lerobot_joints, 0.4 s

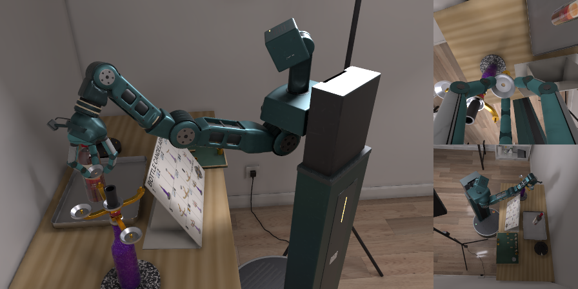R joints -67 101 42 18 -106 163, 274 542 361, 0 -1 -100, 9 -100 1, 38, tips 0 -28 152, 23 13 152, -24 14 152. Torso joints 410. Base. Camera -511 856 901, 61 -59 -52, -70 -71 -2
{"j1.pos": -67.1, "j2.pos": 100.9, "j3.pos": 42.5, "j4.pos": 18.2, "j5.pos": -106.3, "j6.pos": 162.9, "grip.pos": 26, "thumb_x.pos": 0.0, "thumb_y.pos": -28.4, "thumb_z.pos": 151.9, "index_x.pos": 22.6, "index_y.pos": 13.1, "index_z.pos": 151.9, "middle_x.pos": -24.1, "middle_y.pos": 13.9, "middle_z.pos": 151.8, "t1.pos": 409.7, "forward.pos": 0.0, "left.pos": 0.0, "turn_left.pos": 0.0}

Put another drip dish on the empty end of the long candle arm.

{"j1.pos": -66.5, "j2.pos": 93.5, "j3.pos": 53.3, "j4.pos": 19.3, "j5.pos": -109.4, "j6.pos": 164.0, "grip.pos": 16, "thumb_x.pos": 0.0, "thumb_y.pos": -22.5, "thumb_z.pos": 149.9, "index_x.pos": 18.6, "index_y.pos": 8.1, "index_z.pos": 149.9, "middle_x.pos": -20.1, "middle_y.pos": 8.9, "middle_z.pos": 149.8, "t1.pos": 409.8, "forward.pos": 0.0, "left.pos": 0.0, "turn_left.pos": 0.0}
